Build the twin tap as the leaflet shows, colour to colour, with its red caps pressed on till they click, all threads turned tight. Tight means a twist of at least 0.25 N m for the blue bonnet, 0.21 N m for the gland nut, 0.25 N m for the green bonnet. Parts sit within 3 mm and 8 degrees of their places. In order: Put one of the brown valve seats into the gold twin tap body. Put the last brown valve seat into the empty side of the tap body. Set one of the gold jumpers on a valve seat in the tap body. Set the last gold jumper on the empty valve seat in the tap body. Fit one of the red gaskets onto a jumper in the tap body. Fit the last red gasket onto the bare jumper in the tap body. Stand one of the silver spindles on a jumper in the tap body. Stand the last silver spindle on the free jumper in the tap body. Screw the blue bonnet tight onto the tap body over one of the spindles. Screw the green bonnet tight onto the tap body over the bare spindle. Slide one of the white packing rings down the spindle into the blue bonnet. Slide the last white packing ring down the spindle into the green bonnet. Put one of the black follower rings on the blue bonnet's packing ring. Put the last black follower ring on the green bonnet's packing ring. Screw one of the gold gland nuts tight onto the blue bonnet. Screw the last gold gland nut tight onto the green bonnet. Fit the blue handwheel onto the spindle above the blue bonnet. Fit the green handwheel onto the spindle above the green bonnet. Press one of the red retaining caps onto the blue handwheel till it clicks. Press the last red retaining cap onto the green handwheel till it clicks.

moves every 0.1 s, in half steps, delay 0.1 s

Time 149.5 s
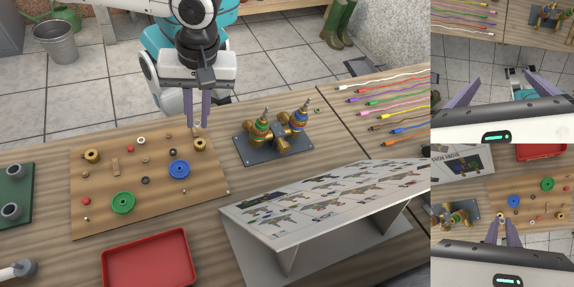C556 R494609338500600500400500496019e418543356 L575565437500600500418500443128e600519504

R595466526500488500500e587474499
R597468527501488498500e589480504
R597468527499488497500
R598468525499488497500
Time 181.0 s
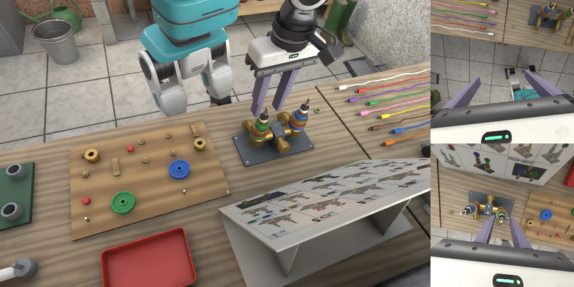C556 R529605346500600500408500461044e455539358 L575565437500600500418500443128e600519504

R463466496500482500500
R450496495500482500500
R438526492502478501500
R429552493501472503500
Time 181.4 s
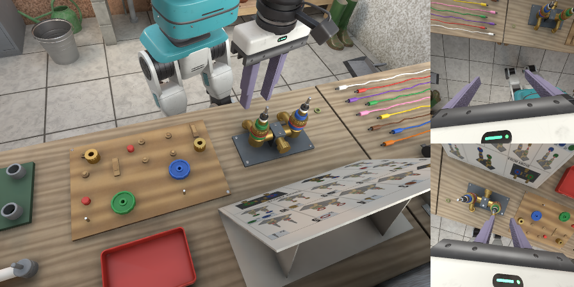C556 R520599346501600500415500448044e447536357 L575565437500600500418500443128e600519504

R425570493499468502500
R425580493500466500500
R426586491502464501500e428536497
R434584493500466500500
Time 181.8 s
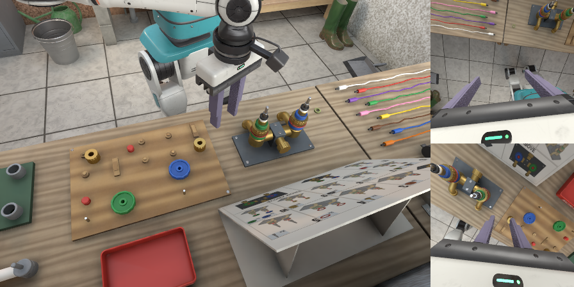C556 R504615344500600500430500429044e431544354 L574565437500600500418500443128e600519504

R446578495500470500500
R460566497500476500500
R477548497499484502500
R490528498499492502500
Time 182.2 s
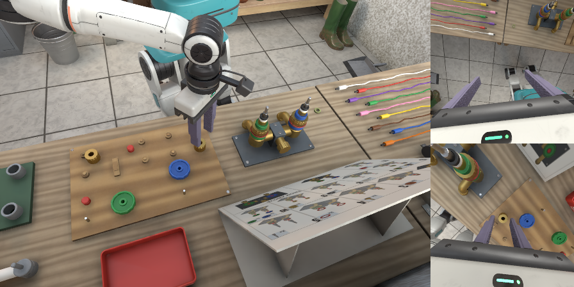C556 R493631343500600500446500416044e420551354 L574565437500600500418500443128e600519504

R497512501
hold
hold
hold
R500510500
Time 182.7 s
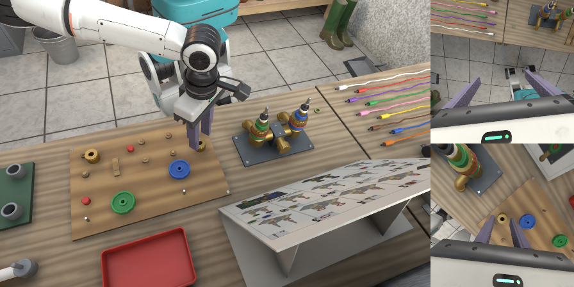C556 R493633343500600500448499414044e420553354 L575565437500600500418500443128e600519504

R500522500
R498528499
R498528499
R500522500
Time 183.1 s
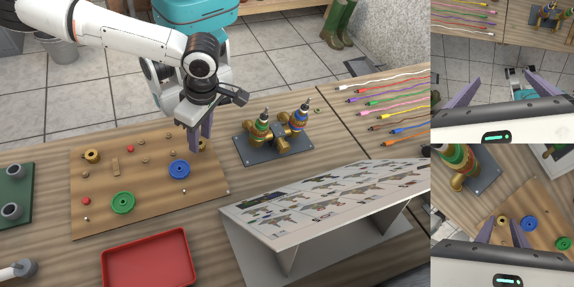C556 R492638343499600500448499414044e420554354 L575565437500600500418500443128e600519504

R502516501
hold
hold
hold
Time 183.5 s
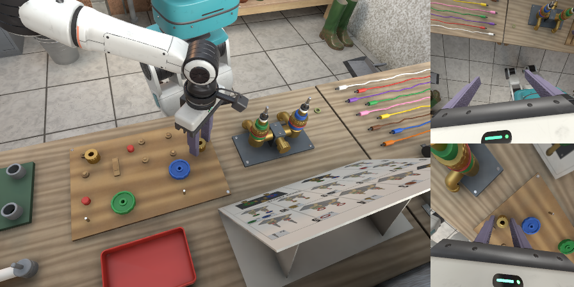C556 R492641343500600500448499414044e420556354 L575565437500600500418500443128e600519504

R501500498501500498460
R501500498501500498460
R498500499500500500460
hold
R500500500500500500460
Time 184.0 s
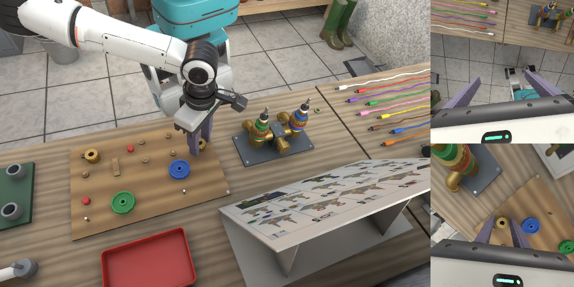C556 R492641343500600500448500414040e420556354 L574565437500600500418500443128e600519504

hold
R500488500
R500470500
R504446502
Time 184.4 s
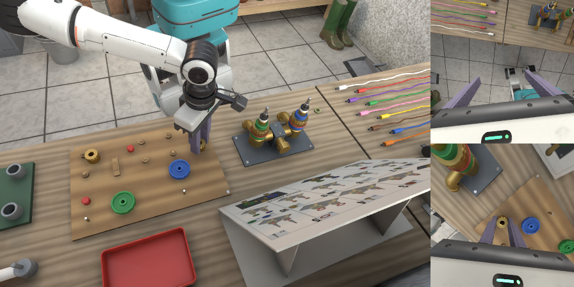C556 R492640343500600500448500414031e420556354 L575565437500600500418500443128e600519504

R507424503e503466503
R516408502e514456503
R526404504
R537410509
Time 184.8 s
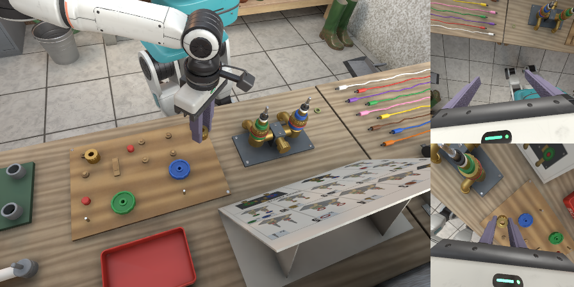C556 R494625343501600500448500414031e420549355 L574565437500600500418500443128e600519504

R547418511
R560428512
R573438512
R584448517
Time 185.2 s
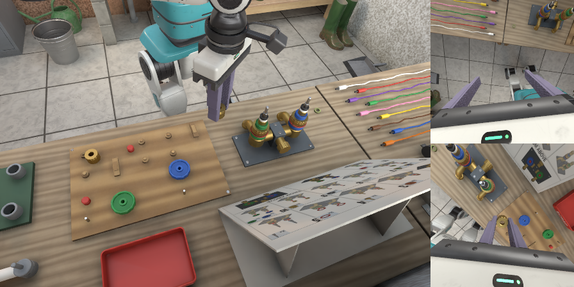C556 R504606345500600500448500414031e430542355 L574565437500600500418500443128e600519504

R592458518e592472514
R598468518e596476520
R604478521e602486524
R606486521e606498530
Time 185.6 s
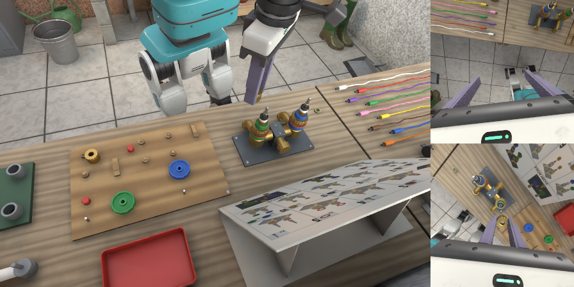C556 R524597349499600500448500414031e450536358 L575565437500600500418500443128e600519504

R606490520e606500541
R598496518
R586506516
R563516510
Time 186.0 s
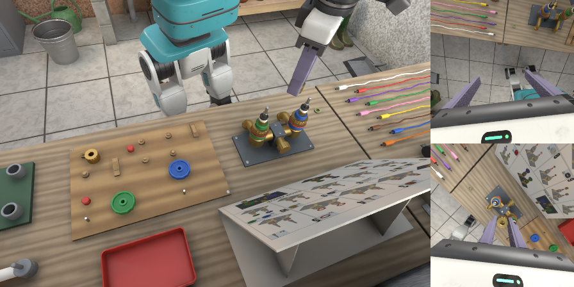C556 R546594353499600501448500414031e473536366 L575565437500600500418500443128e600519504

R535520504
R515518500
hold
hold
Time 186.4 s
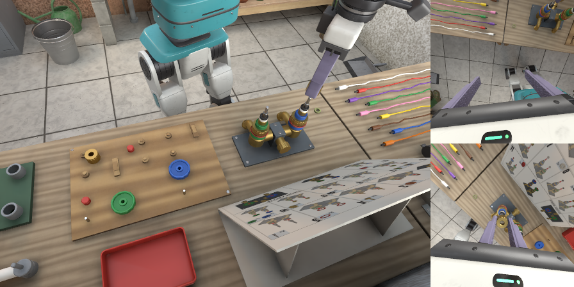C556 R556598355500600500448500414031e483539371 L575565437500600500418500443128e600519504

hold
R500512500
R500526500
R500536500
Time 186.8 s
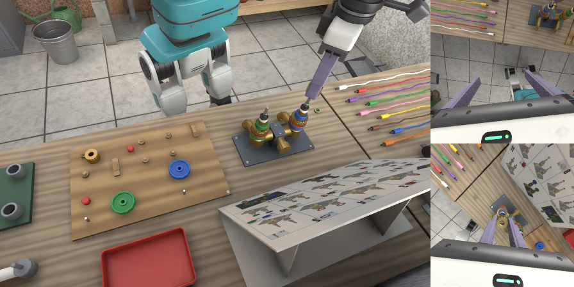C556 R556599355500600500448500414031e483540371 L575565437500600500418500443128e600519504

R501536498
R500534500
R500528500
R500524500
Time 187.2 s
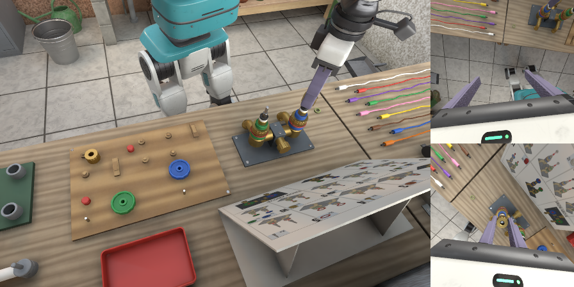C556 R556607355500600500448500414031e482543370 L575565437500600500418500443128e600519504

R500520500
R500516500
R500516500
R500514500
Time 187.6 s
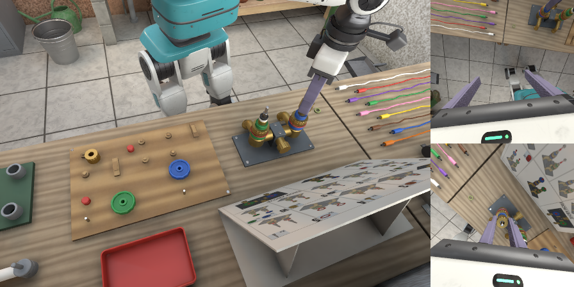C556 R556612355500600500448500414031e482545369 L575565437500600500418500443128e600519504

R500510500500506500500
R500504500500544500500
R500502500500586500500
R500502500500604500500
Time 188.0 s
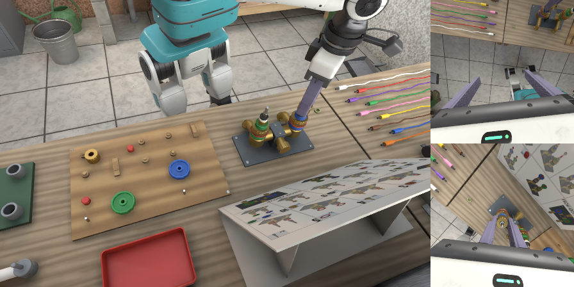C556 R556614355500600500437500422031e482546369 L574565437500600500418500443128e600519504

R500502500500608500500
R500502500500608500500e505490504
R500502500500608500500
R502502501500608500500
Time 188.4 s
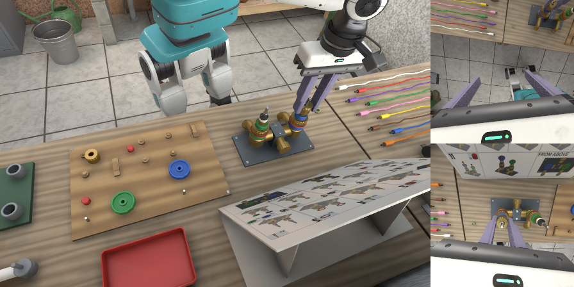C556 R556614355500600500400500490031e482545369 L574565437500600500418500443128e600519504

R502504501500608500500
R502504501500608500500
R502504501500608500500
R502504501500608500500e502488505
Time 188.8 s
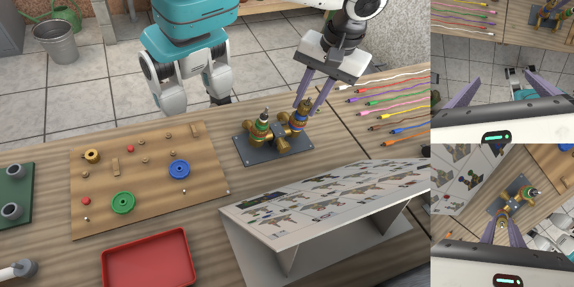C556 R556614355500600500424500565031e482543370 L574565437500600500418500443128e600519504

R503504499500608500500
R503504499500608500500
R504504500500608500500
R503504499500608500500
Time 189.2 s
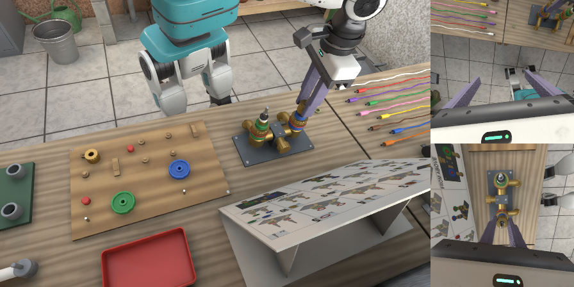C556 R555614355500600500495500600031e482541370 L574565437500600500418500443128e600519504

R503504497500608500500
R503504497500608500500
R503504497498610499500e504484510
R503504497498610499500
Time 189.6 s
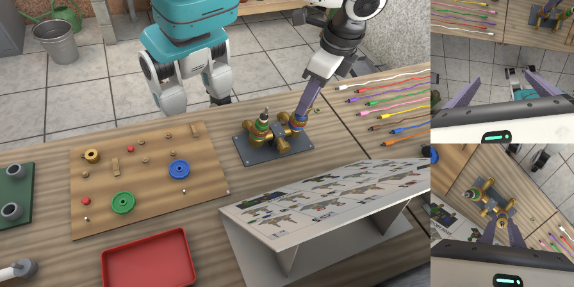C556 R556614355500600500569500573031e483539371 L574565437500600500418500443128e600519504

R503504497500608500500
R502504496500608500500
R502504496498608499500
R502504496499608502500
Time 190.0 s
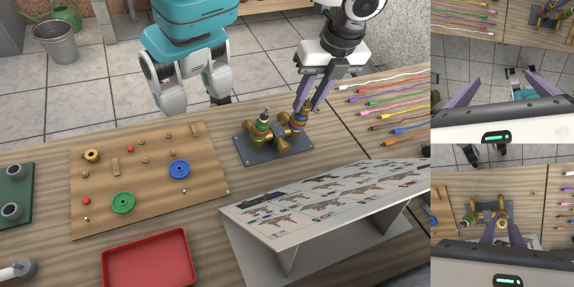C556 R556614356500600501600500500031e484537373 L574565437500600500418500443128e600519504

R502504496499608502500
R500504496498608499500e502496501
R500504496500608500500
R499504497499608502500
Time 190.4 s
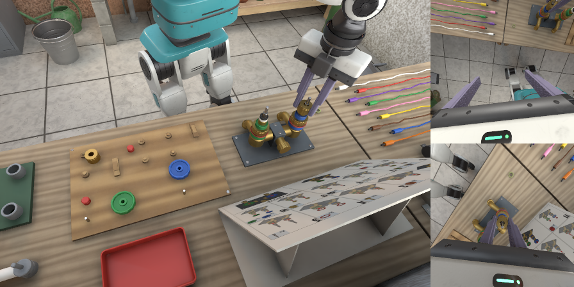C556 R556614355500600500569500428031e484535374 L574565437500600500418500443128e600519504

R499504497499602502500
R499504497500564500500
hold
R499502497499504502500
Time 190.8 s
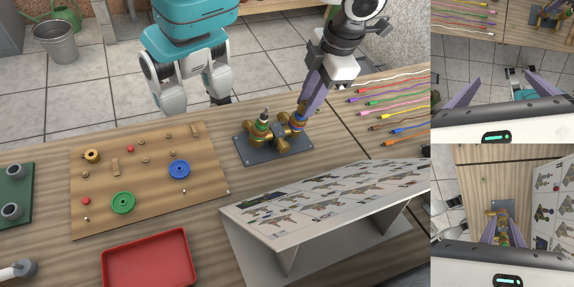C556 R556614355500600500509500400031e485533376 L574565437500600500418500443128e600519504

hold
hold
R499504497500498500513
hold
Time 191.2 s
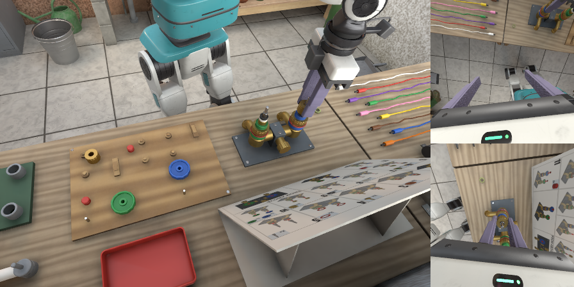C556 R556614355500600500507500400031e485533376 L574565437500600500418500443128e600519504

hold
hold
R500502500
hold
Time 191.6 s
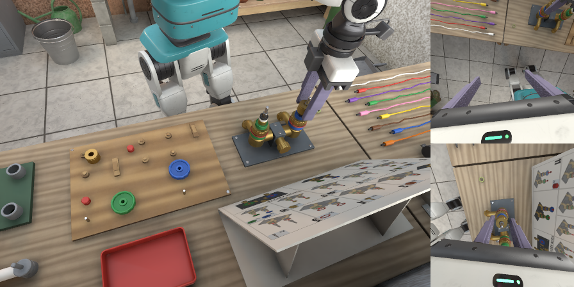C556 R556614355500600500507500400044e485534376 L575565437500600500418500443128e600519504

R499498502500492500500
R500500500500454500500
R500500500500414500500
R500500500500396500500
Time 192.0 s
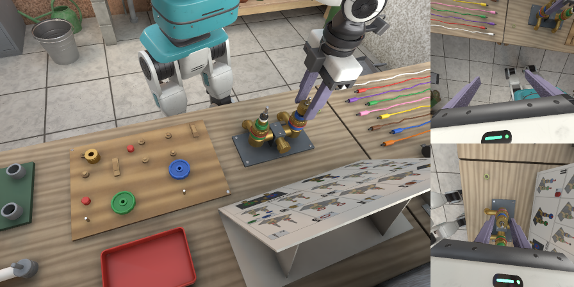C556 R556614355500600500531500405044e485534375 L575565437500600500418500443128e600519504

R500500500500392500500
R500500500500390500500
R500500500500390500500
R501500498500390500500
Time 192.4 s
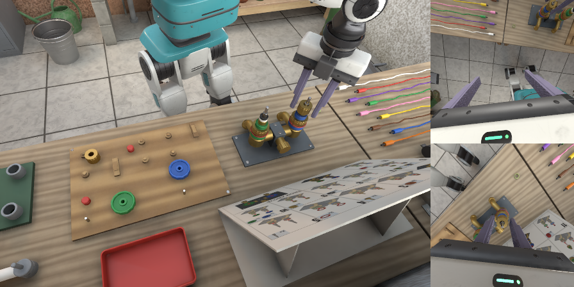C556 R556614355500600500590500457044e484537373 L575565437500600500418500443128e600519504

R501500498500390500500
R500500500500390500500
R500500500500390500500
R500500500500390500500e497504497
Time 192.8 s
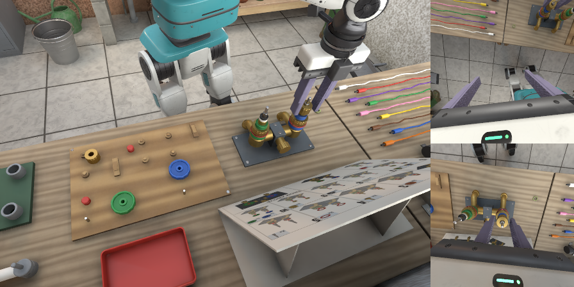C556 R556614355500600500593500537044e483540372 L575565437500600500418500443128e600519504

R502500501500390500500
R502500501500390500500
R500502500500390500500
R500500500500392500500
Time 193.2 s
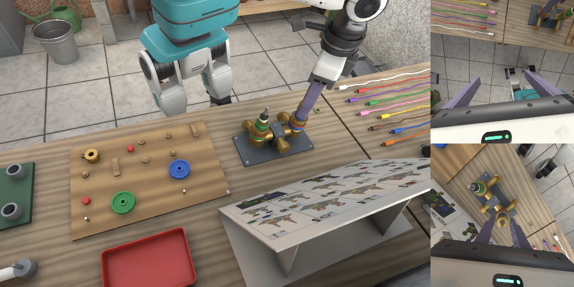C556 R556614355500600500536500593044e483541371 L575565437500600500418500443128e600519504

R500500500502392501500
R500500500502390501500
R500500500500390500500
R498500499500390500500
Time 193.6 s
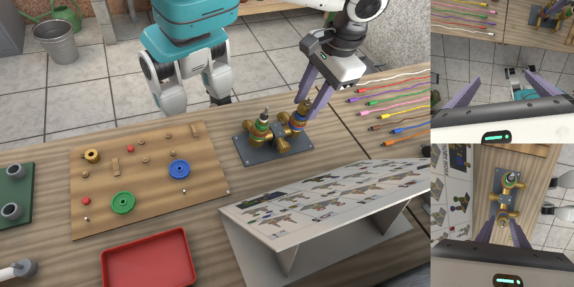C556 R556614355500600500456500590044e483544370 L575565437500600500418500443128e600519504

R500500500500390500500
R500500500500390500500e498500499
R500500500500390500500
R500500500500390500500
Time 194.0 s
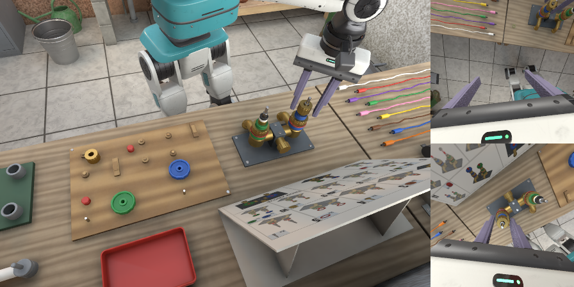C556 R556614355500600500404500529044e482545369 L575565437500600500418500443128e600519504

R500500500500390500500
R500500500500390500500
R500502500499392502500
R499500502499392502500
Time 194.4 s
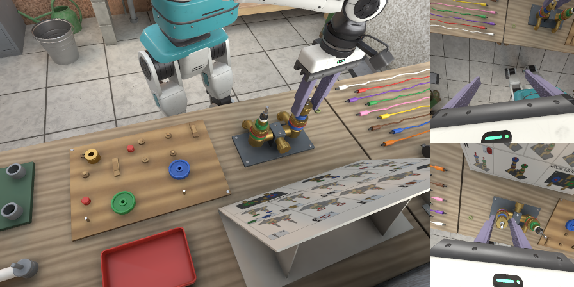C556 R556614355500600500414500450044e482547368 L575565437500600500418500443128e600519504

R500500500500398500500
R500500500500434500500
hold
hold
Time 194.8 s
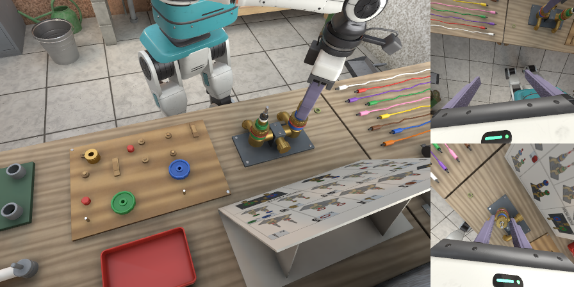C556 R556614355500600500457500410044e482548368 L574565437500600500418500443128e600519504

hold
R500500500500500500460
R500500500500500500460
R500500500500500500460
R500500500500500500460
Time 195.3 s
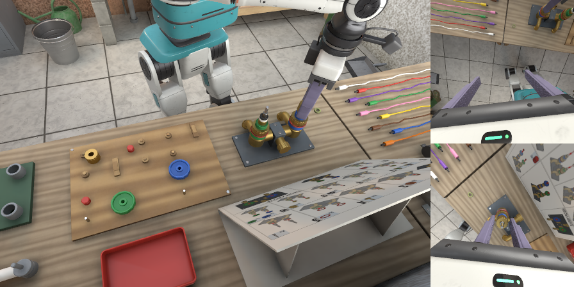C556 R556614355500600500457500410032e482548368 L575565437500600500418500443128e600519504

R500500500500500500490
R500500500500500500490
R500500500500526500490
R500500500500568500500
R500500500500598500500
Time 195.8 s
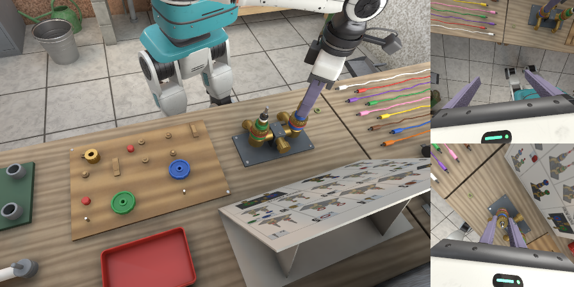C556 R556614355500600500450500413031e482548368 L575565437500600500418500443128e600519504

R500500500500608500500e498488504
R500500500500610500500
R500500500500610500500
R500500500500610500500
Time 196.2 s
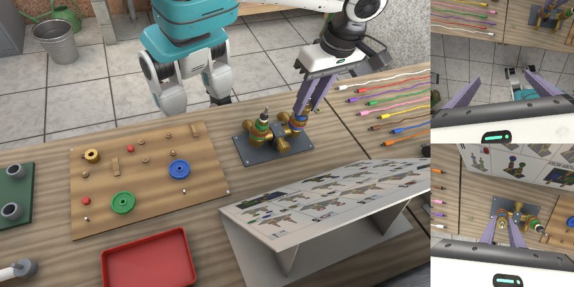C556 R556614355500600500404500473031e482546369 L575565437500600500418500443128e600519504

R502500501500610500500
R502500501500610500500
R502500501500610500500
R503500499500610500500
